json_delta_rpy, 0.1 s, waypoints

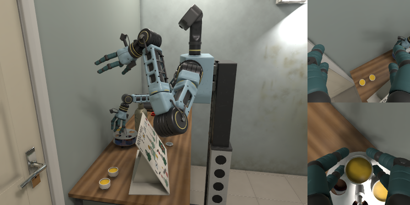R 553 -95 120, 30 30 -91, 70 -71 0, 27, tips 19 -23 129, 19 20 129, -19 32 131, -19 -32 131. L 395 302 583, 81 -31 -50, -44 -89 -16, 112, tips 19 66 131, 19 -66 131, -19 -66 131, -19 66 131. Base. Camera 61 1133 684, 18 -94 -28, -98 -18 -1

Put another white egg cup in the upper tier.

{"right": {"position": {"x": -0.6, "y": -0.4, "z": -5.9}, "rotation": {"roll": -0.1, "pitch": -0.1, "yaw": 0.0}, "thumb": {"thumb_x": 0.0, "thumb_y": -0.5, "thumb_z": -0.5}, "index": {"index_x": 0.0, "index_y": -0.4, "index_z": -0.7}, "middle": {"middle_x": 0.0, "middle_y": -12.3, "middle_z": -2.4}, "ring": {"ring_x": 0.0, "ring_y": 12.4, "ring_z": -2.4}}, "left": {"position": {"x": -0.1, "y": -0.1, "z": 0.1}, "rotation": {"roll": 0.0, "pitch": -0.1, "yaw": 0.0}}, "base": {"forward": 0.2, "left": 0.0, "turn_left": 0.0}}
